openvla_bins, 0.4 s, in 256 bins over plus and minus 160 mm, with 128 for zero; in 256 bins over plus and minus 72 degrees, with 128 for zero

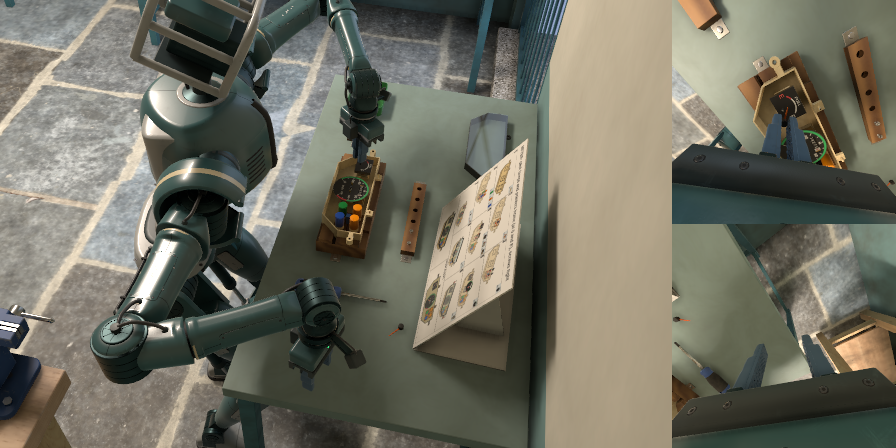R -34 262 1259, -3 67 74, -49 64 -60, 49. L 57 -167 1712, -3 68 73, 60 60 -54, 9. Base. Camera 1256, 3 -68 -74

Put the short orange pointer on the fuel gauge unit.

128 128 128 128 128 128 114 130 125 131 129 132 132 1 128 128 128
